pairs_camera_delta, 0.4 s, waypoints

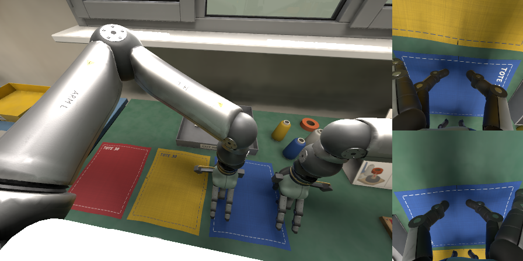R 286 225 507, 0 67 74, -15 73 -67, 32, tips 0 -26 145, 23 103 129, 0 24 146, -23 102 129. L 89 203 526, 0 67 74, 15 -73 67, 33, tips 0 26 145, 23 -101 131, 0 -25 147, -23 -100 131. Base. Camera 1373, 0 -66 -75

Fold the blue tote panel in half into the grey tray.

R: position x=+2 y=+17 z=+18 rotation rx=-0.1 ry=-0.4 rz=-0.4 grip=+1 thumb thumb_x=+0 thumb_y=+0 thumb_z=-1 index index_x=+0 index_y=+0 index_z=+0 middle middle_x=+0 middle_y=+0 middle_z=+0 ring ring_x=+0 ring_y=+0 ring_z=+0 | L: position x=-4 y=+18 z=+20 rotation rx=+0.4 ry=-0.5 rz=-0.4 thumb thumb_x=+0 thumb_y=+0 thumb_z=+0 index index_x=+0 index_y=-2 index_z=-2 middle middle_x=+0 middle_y=+0 middle_z=+0 ring ring_x=+0 ring_y=-3 ring_z=-3 | base forward=+0 left=+0 turn_left=+0.0
